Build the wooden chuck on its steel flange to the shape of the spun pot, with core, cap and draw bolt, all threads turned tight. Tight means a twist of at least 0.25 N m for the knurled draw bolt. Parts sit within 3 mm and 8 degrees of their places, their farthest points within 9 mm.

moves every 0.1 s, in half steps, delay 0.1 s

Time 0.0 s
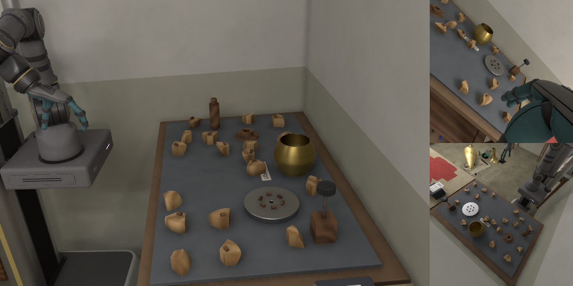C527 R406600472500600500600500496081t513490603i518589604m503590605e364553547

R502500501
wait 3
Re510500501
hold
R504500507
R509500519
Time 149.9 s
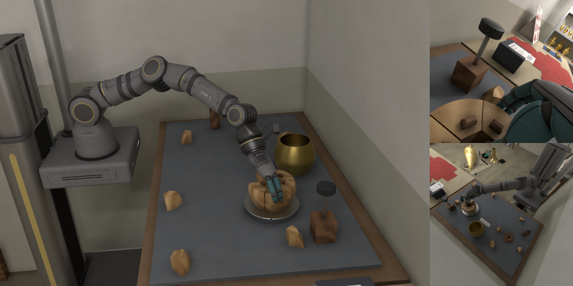C527 R531652468525597499514496401045t513509605i518567605m504567605e455594544

R499442502
R503428511502498499500
R506424524502496499500e488474513
R511436549502492501500
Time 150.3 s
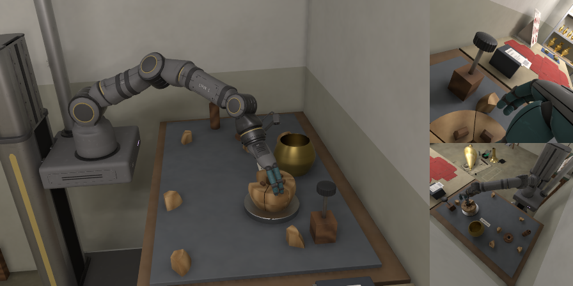C527 R531645468526597499514496401055t512505605i518573605m504573605e453591544

R517454573502488501500
R522474598502484501500
R525488615502480501500
R528496629501478502500
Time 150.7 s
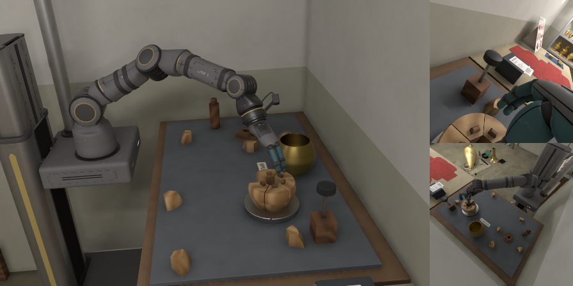C527 R533635477526597502519497402055t512505605i518573605m504573605e451586550

R531500633503478503500
R532500636503478503500
R532500636504478501500
R530500635504478501500
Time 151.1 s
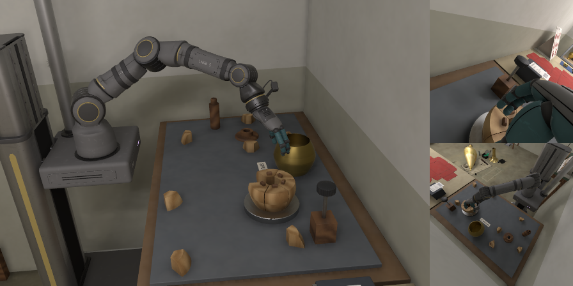C527 R539635501524597507532498405055t512505605i518573605m504573605e448583560

R530500635504478501500
R530500635503478503500
R532500636503476503500
R532506636503476503500
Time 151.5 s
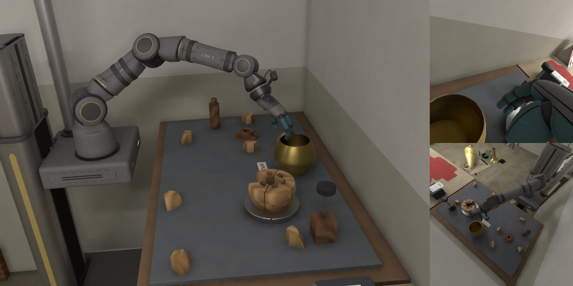C527 R544635522523597511543500410055t512505605i518573605m504573605e446582568

R533516634504478501500
R531532633504478501500
R528548627502478501500
R525568615502480501500
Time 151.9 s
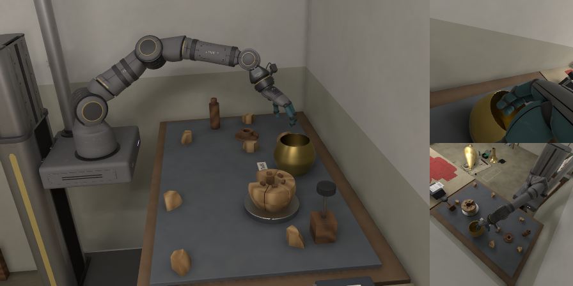C527 R549636545519597515555502416055t512505605i518573605m504573605e446585573

R523582600502482501500
R519582578501488502500
R513572556502490501500
R507552533
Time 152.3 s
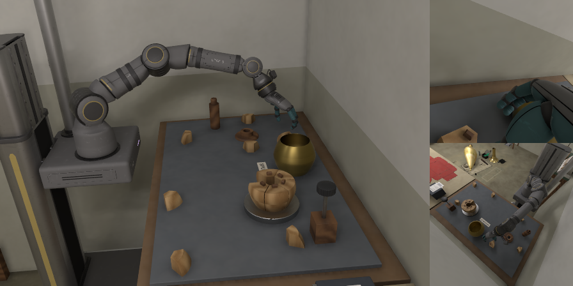C527 R553648565517597518564503423055t512505605i518573605m504573605e449594577

R504536516
hold
hold
hold
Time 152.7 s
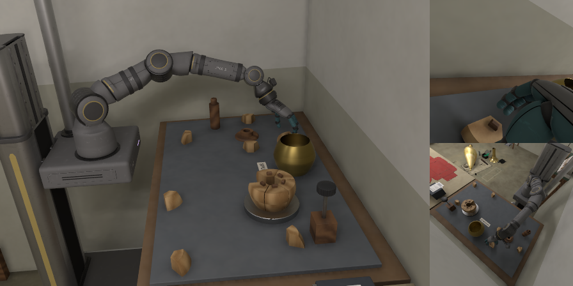C527 R555657571516597519566504425055t512505605i518573605m504573605e450598579

R499500498
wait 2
R499508498
R499516496499500502500
R499524498
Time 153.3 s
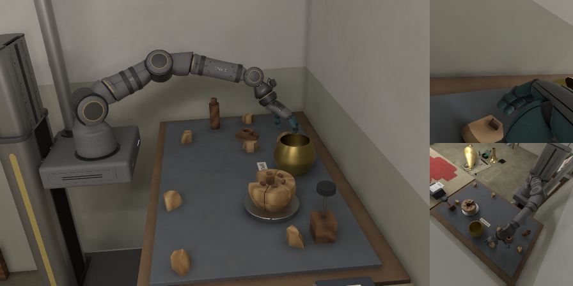C527 R555658571516597519566504425055t512505605i518573605m504573605e450598579

R499524498
R501520498
R501518498t500501500i500497500m500497500
R501514498t500504500i500495500m500495500
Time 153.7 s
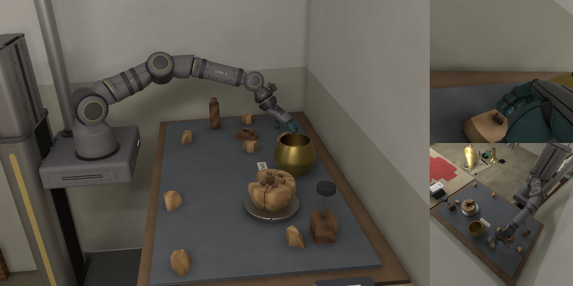C527 R555662571515597519566504425055t512505605i518573605m504573605e451600579

R500510500m500495500
Ri500495500m500495500
Rt500503500i500495500m500495500
Rt500503500i500495500m500495500
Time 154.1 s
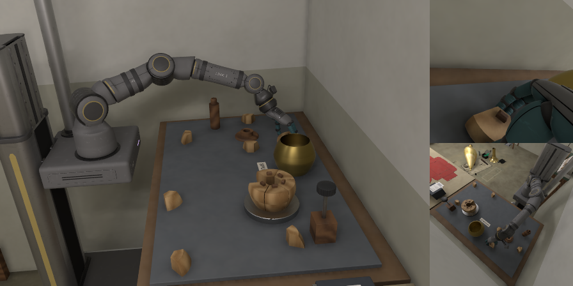C527 R555664571515597519566504425046t513508605i518567605m504567605e451601579

Rt500504500i500495500m500495500
Rt500504500i500495500m500495500
Rt500499500i500497500m500495500
Rt500504499m500499499
Rt500509499i500496499m500499499
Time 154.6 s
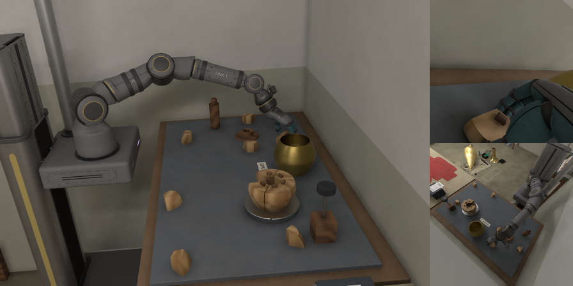C527 R555664571515597519566504425040t513509605i518562606m504561606e451601579

Rt501514498i500494499m500499499
Rt501512499
Rt501512499i499492499m500495499
Rm500494499
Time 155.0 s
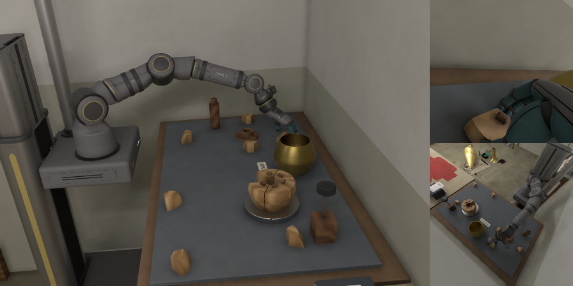C527 R555664571515597519566504425038t513512604i518562606m504563605e451601579

hold
Ri500492498m500495499
hold
R499500498
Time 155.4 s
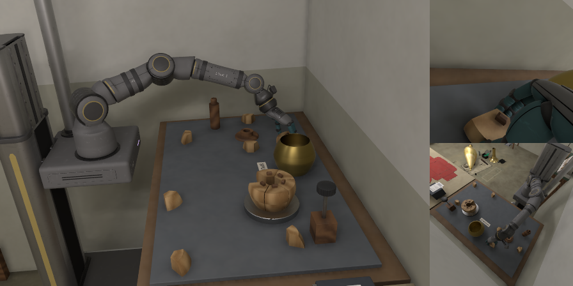C527 R555664571515597519566504425037t513512605i518561606m504562605e451601579

hold
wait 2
R499492498
R499482496
R498464491500498500500
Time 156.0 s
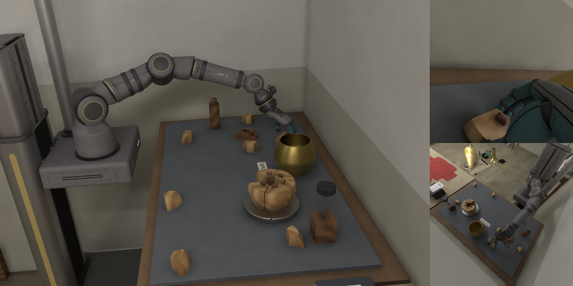C527 R554663571515597519566504425037t513511605i518561605m504562605e451601579

R494446484e490470499
R488424468500496500500e483450495
R482406453502494501500e475434485
R474400432502490501500e472422473
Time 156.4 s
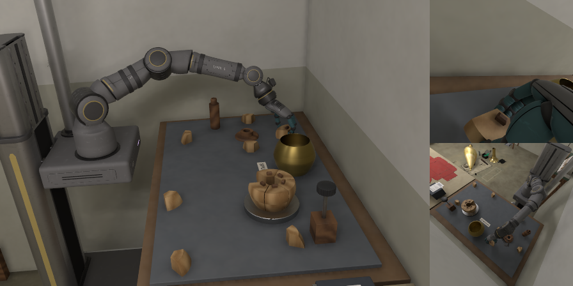C527 R554656568515597519567504426037t513511605i518561605m504562605e450596579

R468404414500488500500e469418462
R462418400500486500500e468420453
R459432388500484500500e468428443
R454452383500484500500
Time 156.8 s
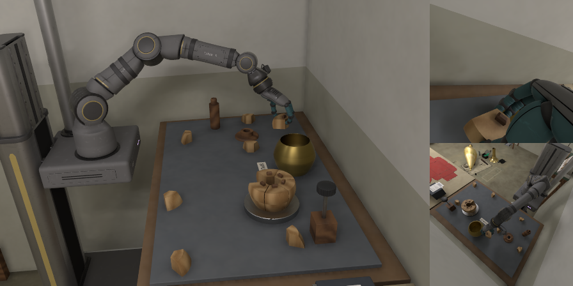C527 R548638553514597521572504431037t513511605i518561605m504561605e445582573

R453466379500482500500
R452482376499482502500
R453492374499482502500
R453498374499484502500
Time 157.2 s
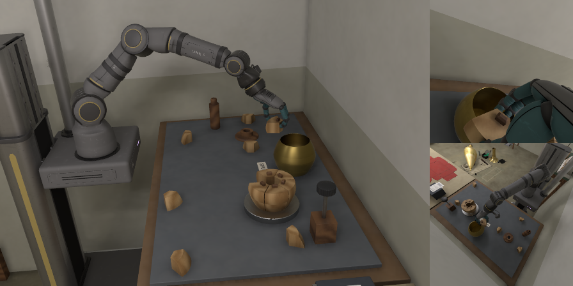C527 R540633533511597522579505439037t513511605i518561605m504561605e439572562

R453498374500484500500
R453498374500482500500
R455498375500482500500
R454500377499482502500
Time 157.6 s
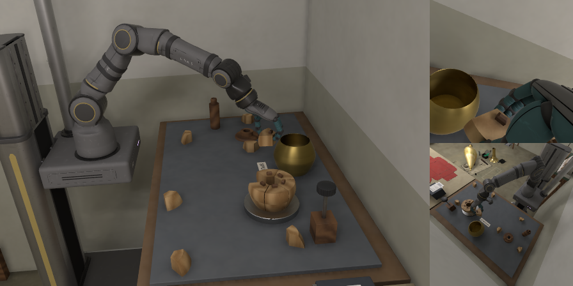C527 R532633512509597523585505447037t513511605i518561605m504561605e436569549

R455500379500484500500
R458502390500484500500
R463504404500486500500
R473510428500490500500
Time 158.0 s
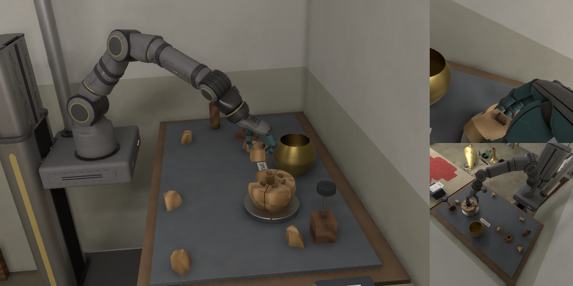C527 R524633492506597524590505456037t513511605i518561605m504561605e435570537

R480520446500492500500
R488524470
R494522484
R499512496
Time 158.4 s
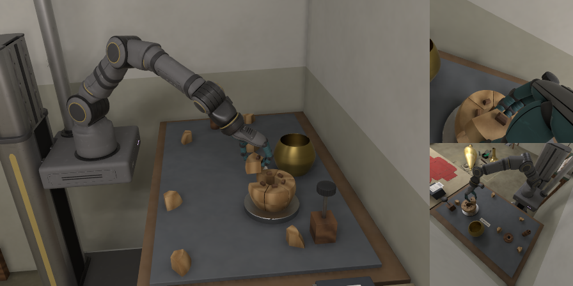C527 R521636483505597524592505460037t513511605i518561605m504561605e436572530

hold
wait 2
R500500500
R500502500
R499510502499502502500
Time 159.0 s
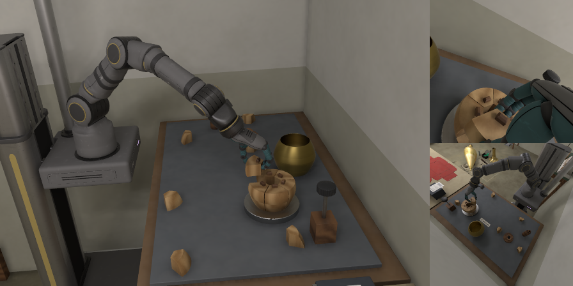C527 R521637483505597524592505460037t513511605i518561605m504561605e436573530

R501518504t500513498
R503526505
R506530502
R506530500499500502500
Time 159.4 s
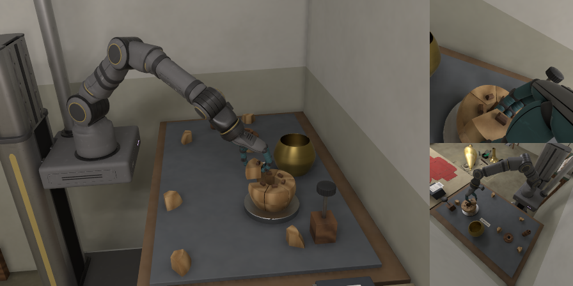C527 R521640483505597524591505459037t512512605i518561605m504562605e436573530

R505528497
R505524497
R505524497
R504520499
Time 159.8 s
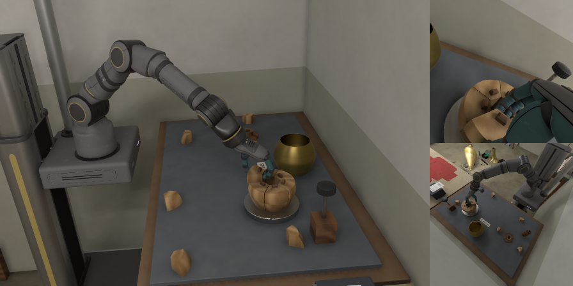C527 R522645483504597523591506459037t512512605i518561605m504562605e438575529

R502516501
R500512500
R500512500
R500512500
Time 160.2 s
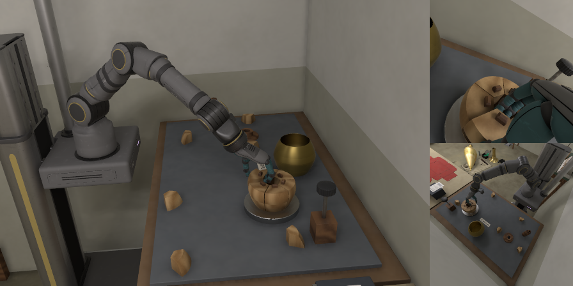C527 R522648483504597524591506459037t512512605i518561605m504562605e439576528

R500512500
R500510500
R500510500
hold
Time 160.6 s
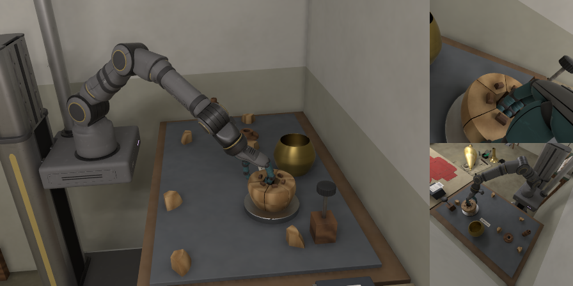C527 R522650483504597524591506459037t512512605i518561605m504562605e439577528

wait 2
Rt500506500i500497500m500498500
R500500500t500500501i500499500m500499500
Rt500499500i500501500m500501500
Rt500499500i500502500m500502500
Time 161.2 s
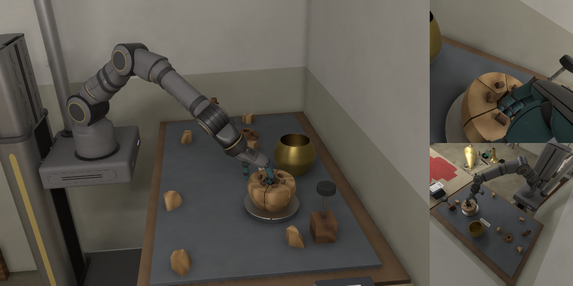C527 R522651483504597524591506459039t512510605i518561605m504562605e439577528

Rt500499499i500503500m500503500
R500498500t500498500i500503500m500503500
R500492500t500494500i500509500m500509500
R500484500t500496500
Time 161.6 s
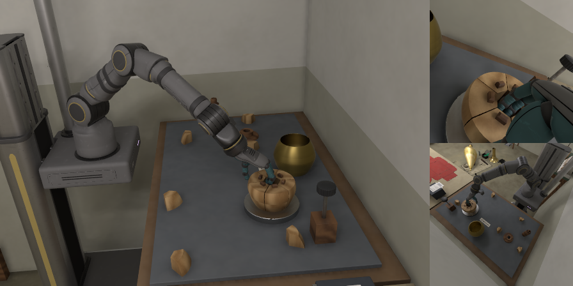C527 R522651483504597524591506459044t512508605i518565605m503565606e439577528

R500468500t500499500
R501452502t501503500i500499500m500498500
R501442511500506500500t501505500
R502444521498510501500t500501500i499500500m500499500
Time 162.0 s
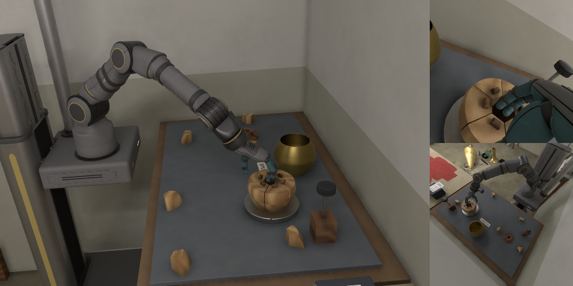C527 R522647483504597524591506459053t512506605i518571605m503572606e438576529

R501458542497518503500t500505500i500497500m500499500
R500474558496526505500t500501500i500499500
R500488579498534508500t500502500i500498500m500498500e493472583
R501496592497540510500m500499500
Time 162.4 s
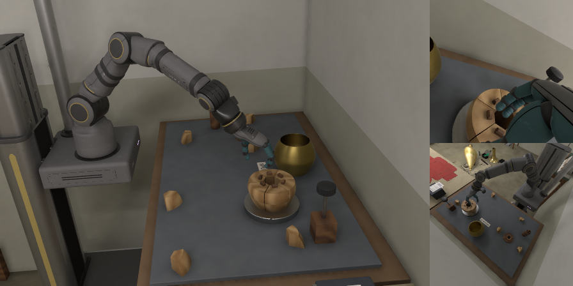C527 R522639489505597522587507451046t513510605i518569605m503569606e436571536

R503500601497542510500
R502500602497544510500
R502500602499544510500
R502498602499544512500
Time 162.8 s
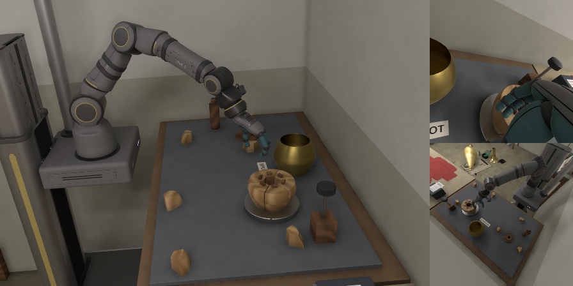C527 R522639505505598519573510432046t513510605i518568605m504568606e436568551

R502498602499544512500
R502498602499544510500
R502500602501546511500
R502500602502546509500
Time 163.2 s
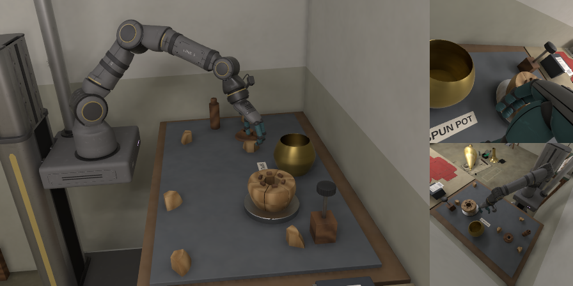C527 R523638524503598517549514414046t513510605i518568605m504568606e436570566

R502504602503546511500
R502508602504544509500
R503522601504544509500
R501536598504542509500
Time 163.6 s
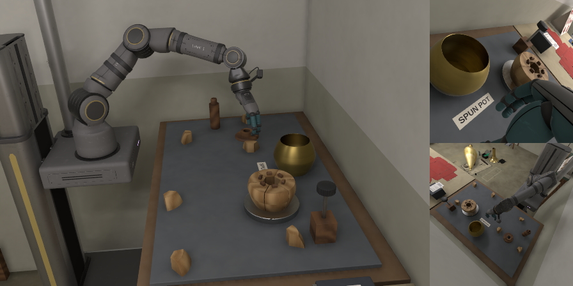C527 R523639542502598518524517404046t513510605i518568605m504568606e438576577

R501556590504540509500
R500568579506534508500
R499572560505528505500
R501564542505520504500
